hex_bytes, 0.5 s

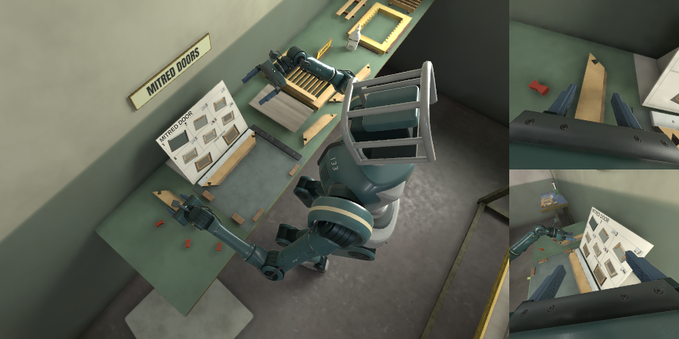R 5 868 770, -79 38 -48, -55 -8 83, 110. L -301 1100 386, -64 59 49, 60 0 80, 65. Base. Camera 1131, 1 90 44, 100 -1 0

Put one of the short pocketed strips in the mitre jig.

8008008008008008000007BF8048308168007EFC53800800800
